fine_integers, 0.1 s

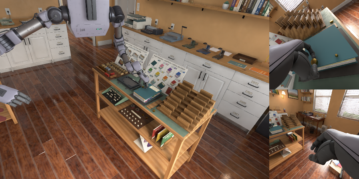R 419 -479 307, -19 49 -85, 81 57 15, 14, tips 15 32 125, 22 62 125, 5 61 126, -11 40 66, -27 37 60. L 264 405 53, -1 1 -100, -88 -47 0, 7, tips 15 -30 108, 22 -60 109, 5 -43 64, -12 -42 56, -28 -39 52. Base. Camera 1247 -357 867, -68 46 -56, 51 86 8
41925,-47899,30712,-11923,-24063,-5197,1405,1494,3233,12460,2176,6180,12541,500,6095,12559,-1134,4035,6554,-2700,3743,5989,26409,40457,5304,-26913,16152,223,678,1527,-3009,10752,2210,-6031,10872,500,-4342,6417,-1165,-4165,5640,-2753,-3926,5206,0,0,0

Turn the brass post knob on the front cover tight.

41951,-47889,30698,-11934,-24071,-5198,1393,1491,3213,12465,2170,6223,12565,500,6100,12557,-1151,4032,6563,-2701,3742,5997,26619,40570,5304,-22569,21772,72,0,1790,-4414,10182,2115,-4784,10198,500,-4442,6317,-1154,-4181,5613,-2753,-4026,5106,18,7,1
